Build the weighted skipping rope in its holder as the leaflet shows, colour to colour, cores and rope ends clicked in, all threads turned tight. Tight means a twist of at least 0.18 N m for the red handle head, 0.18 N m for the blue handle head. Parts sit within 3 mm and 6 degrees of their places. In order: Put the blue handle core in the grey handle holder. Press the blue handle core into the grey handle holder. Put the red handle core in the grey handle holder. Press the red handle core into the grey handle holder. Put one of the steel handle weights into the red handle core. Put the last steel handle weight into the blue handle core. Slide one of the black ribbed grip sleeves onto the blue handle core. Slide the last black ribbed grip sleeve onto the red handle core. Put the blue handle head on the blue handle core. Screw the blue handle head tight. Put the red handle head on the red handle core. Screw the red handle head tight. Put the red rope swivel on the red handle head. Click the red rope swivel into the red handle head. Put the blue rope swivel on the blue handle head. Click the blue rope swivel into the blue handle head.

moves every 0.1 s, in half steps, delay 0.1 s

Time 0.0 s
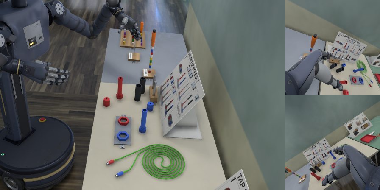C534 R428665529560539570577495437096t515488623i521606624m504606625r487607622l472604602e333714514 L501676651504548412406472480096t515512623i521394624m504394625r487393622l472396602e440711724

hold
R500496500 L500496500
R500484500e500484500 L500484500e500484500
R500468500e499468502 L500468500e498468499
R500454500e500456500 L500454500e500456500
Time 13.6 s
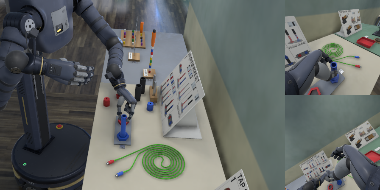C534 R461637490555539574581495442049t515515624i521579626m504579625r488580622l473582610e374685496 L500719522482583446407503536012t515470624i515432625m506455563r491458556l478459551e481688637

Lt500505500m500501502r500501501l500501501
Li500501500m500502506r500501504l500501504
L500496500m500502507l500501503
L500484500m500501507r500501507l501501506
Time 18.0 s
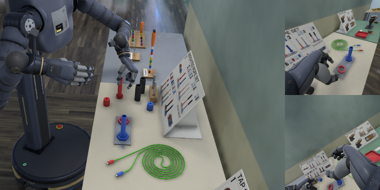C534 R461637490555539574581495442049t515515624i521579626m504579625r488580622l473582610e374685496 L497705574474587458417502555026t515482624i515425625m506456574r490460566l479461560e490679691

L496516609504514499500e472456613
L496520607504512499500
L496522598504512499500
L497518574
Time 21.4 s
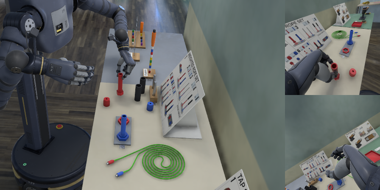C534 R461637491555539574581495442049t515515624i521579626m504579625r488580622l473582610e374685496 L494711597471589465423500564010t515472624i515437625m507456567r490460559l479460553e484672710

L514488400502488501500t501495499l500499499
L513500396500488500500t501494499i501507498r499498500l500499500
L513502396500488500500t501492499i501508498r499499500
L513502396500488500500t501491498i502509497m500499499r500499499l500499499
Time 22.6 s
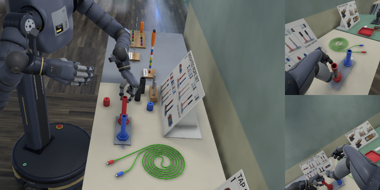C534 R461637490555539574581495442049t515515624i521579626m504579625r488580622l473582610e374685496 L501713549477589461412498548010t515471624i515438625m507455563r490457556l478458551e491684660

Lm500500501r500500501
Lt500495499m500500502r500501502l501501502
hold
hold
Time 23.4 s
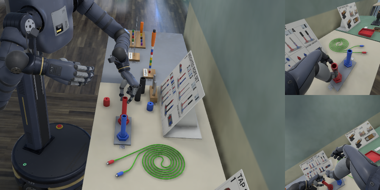C534 R461637490555539574581495442049t515515624i521579626m504579625r488580622l473582610e374685496 L501714549479589459412502548011t515472624i516437626m507455565r490458558l479459553e490685661

L500500500501500498500
hold
hold
hold
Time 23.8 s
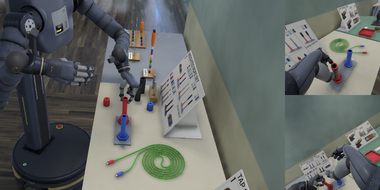C534 R461637490555539574581495442049t515515624i521579626m504579625r488580622l473582610e374685496 L501714549480589460412502548011t515472624i516437626m507455565r490458558l479459553e490685661

hold
L499500502
L498500501499498502500
L498502501
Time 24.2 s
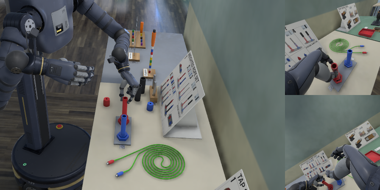C534 R461637490555539574581495442049t515515624i521579626m504579625r488580622l473582610e374685496 L501714549480589459412501547011t515472624i516437626m507455565r490458558l479459553e490686661

L498502501501498502500
L500506500
L500508500
L500512500
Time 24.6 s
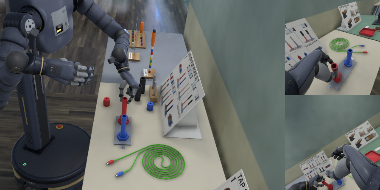C534 R461637490555539574581495442049t515515624i521579626m504579625r488580622l473582610e374685496 L501716549479589460411500546011t515472624i516437626m507455565r490458558l479459553e490686661

L499510502
L499506502
hold
L500500500
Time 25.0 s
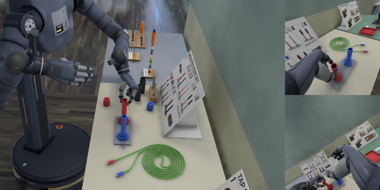C534 R461637490555539574581495442049t515515624i521579626m504579625r488580622l473582610e374685496 L501717549479589460411500546011t515472624i516437626m507455565r490458558l479459553e489687661

hold
L500500500t502492498i501508498m500501502r500500501l500500501
L500508500t502487496i501513495m500501501
L500514500t502487497i502512496r500500499l501500500
Lt500496499i501504499m500499499r500500499l500500499
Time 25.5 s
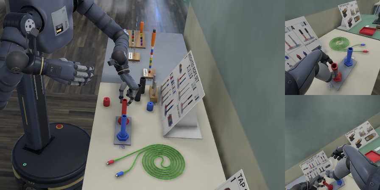C534 R461637490555539574581495442049t515515624i521579626m504579625r488580622l473582610e374685496 L501719549479589460411500546009t516471624i515438625m507456566r490458559l479459553e489687661

L500502500t499501500i500498500
Lt500503500i500497500
Lt500504500i500496500
Lt500504500i500496500
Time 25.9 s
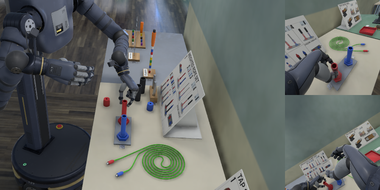C534 R461637490555539574581495442049t515515624i521579626m504579625r488580622l473582610e374685496 L501719549479589460411500546015t516474624i516435625m507455565r490458558l478459552e488687661

Lt500501500i500496500m500500502r500500502l500500502
Lm500501505r500502503
L500498500t500499500m499501507r500502504l501503503
L499486502i499500500r500502504l501502503
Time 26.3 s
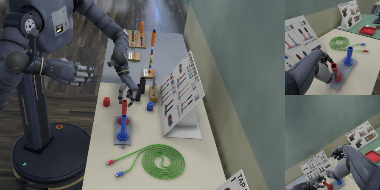C534 R461637490555539574581495442049t515515624i521579626m504579625r488580622l473582610e374685496 L501719549479589460411500546017t516475624i516431625m506456571r490460562l479461555e488687661

L498472501m500501503l501501503
L500466500m500500502r500500502
L498466499t499496500i500504500m500500502r500499503l500500503e511484497
L498476499i500505500e511486499
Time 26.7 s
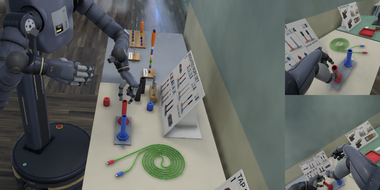C534 R461637490555539574581495442049t515515624i521579626m504579625r488580622l473582610e374685496 L500712549479589460411500546015t515474624i515431625m506457574r490460565l479461558e490685660

L500488500t500496500i500505500
Lt500496500i500506500
Lt500496500
Lt500496500i501506500
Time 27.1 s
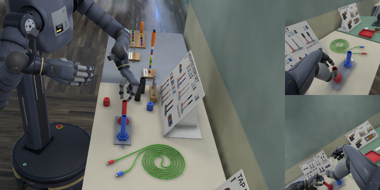C534 R461637490555539574581495442049t515515624i521579626m504579625r488580622l473582610e374685496 L500711549479589460411500546006t515468624i515439626m506457574r490459566l479461560e491684660

Lt500496500
Lt500499500
Lt500494498i501507497m500500499r500500499l500499499
Lt500498500i499500500m500499500l500499500
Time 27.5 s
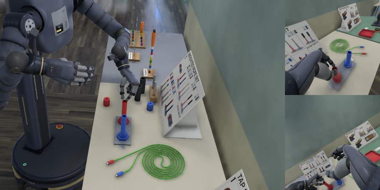C534 R461637490555539574581495442049t515515624i521579626m504579625r488580622l473582610e374685496 L500711549479589460411500546000t515465624i516444625m506457574r490459566l479461560e491684660

L500506500t500496499i500504499m500500499l500500499
L500510500t501493498i501508498m500500497r500500497l501500498
L499512502t500501501i500498501m500500501r500500501l501500500
L499512502l500500501
